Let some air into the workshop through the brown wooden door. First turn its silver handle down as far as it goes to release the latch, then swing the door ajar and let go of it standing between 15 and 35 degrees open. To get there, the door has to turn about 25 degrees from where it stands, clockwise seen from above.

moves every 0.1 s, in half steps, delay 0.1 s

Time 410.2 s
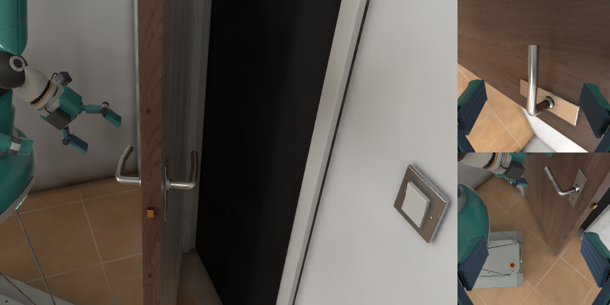C538 R416640429531563572591502459096e335609422 L443679488571570511571429498096e389604543

L477476495
L489486498
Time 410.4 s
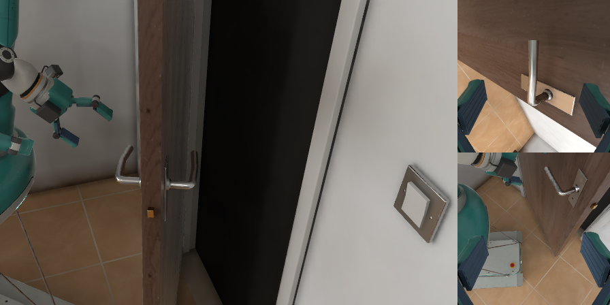C538 R416640429531563572591502459096e335609422 L439676487570570511571429498096e386603544

hold
hold
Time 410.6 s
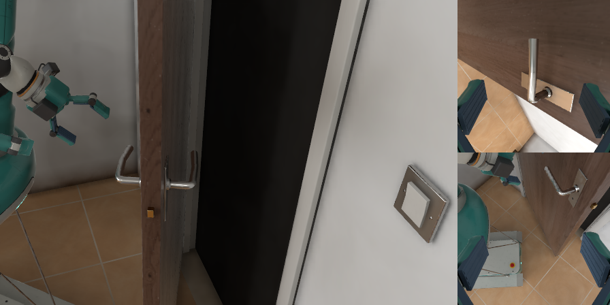C538 R416640429531563572591502459096e335609422 L438675487570570511571429498096e385603545

hold
hold
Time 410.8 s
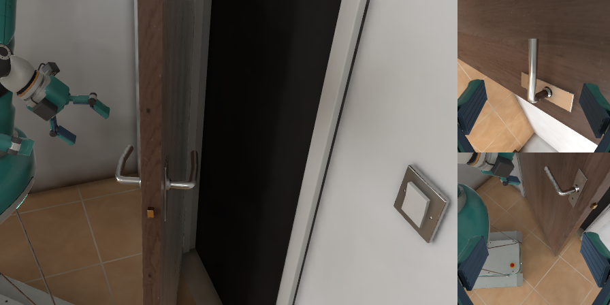C538 R416640429531563572591502459096e335609422 L439675487570570511571429498096e385603545

hold
L500500500
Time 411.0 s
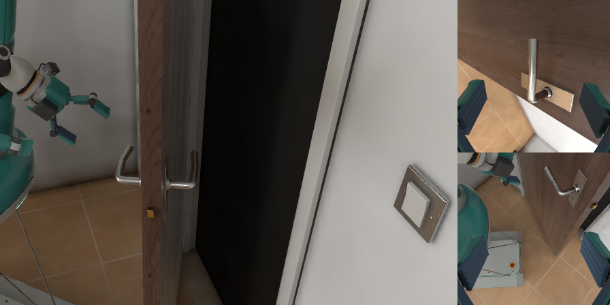C538 R416640429531563572591502459096e335608422 L439675487570570511571429498096e385603545

hold
L500498500
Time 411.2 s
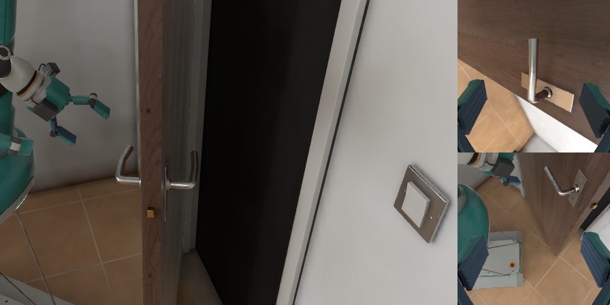C538 R416640429531563571591502459096e335608422 L439675487570570511571429498096e385603545

hold
hold
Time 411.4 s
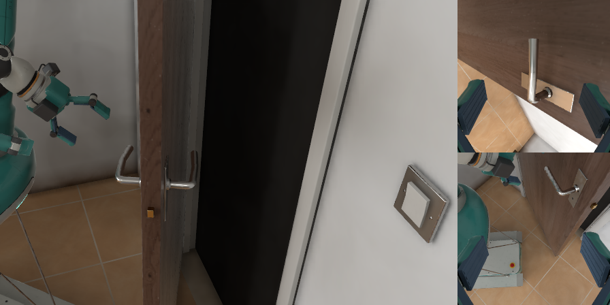C538 R416640429531563571591502459096e335608422 L439675487570570511571429498096e385603544

hold
hold
